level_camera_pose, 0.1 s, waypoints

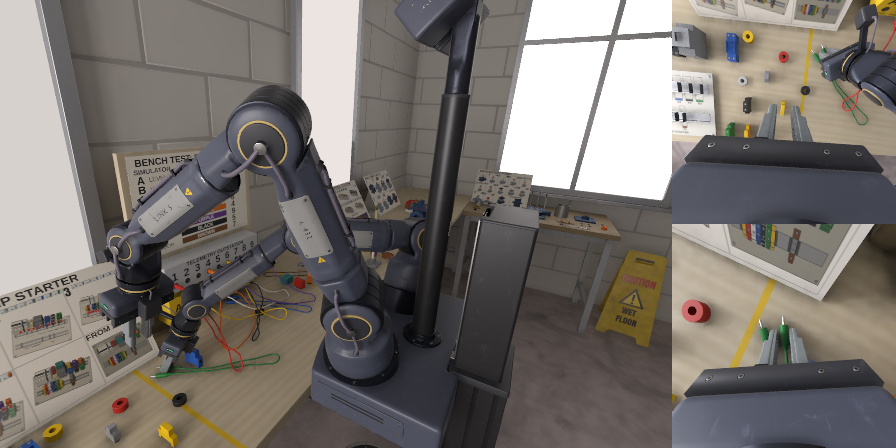R -432 661 723, -44 90 1, 1 0 100, 16. L -370 425 540, -22 97 13, 51 0 86, 20. Base. Camera 679, 1 32 95, 100 -4 0
R392665431456590501501500600016 L407606385478597513551500586020 B500500500

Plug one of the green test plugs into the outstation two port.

R392666431
